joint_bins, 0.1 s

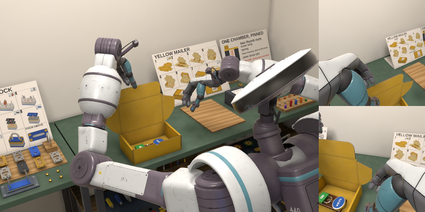R joints 109 56 -67 112 69 -62 69, 773 -136 1058, 2 49 -87, 100 -3 1, 38, tips 21 29 153, 30 87 154, 6 87 154. L joints 104 27 -32 90 61 -95 42, 849 100 1203, -6 -39 -92, -99 13 1, 36, tips 21 -30 153, 30 -86 155, 6 -86 155. Torso joints 380. Base. Camera -561 690 1849, 80 -40 -45, -47 -88 -5

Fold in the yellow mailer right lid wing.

123 126 133 114 142 139 116 80 128 128 128 128 128 128 128 128 128 129 123 126 125 123 129 134 77 128 128 128 128 128 128 128 128 128 128 128 128 128
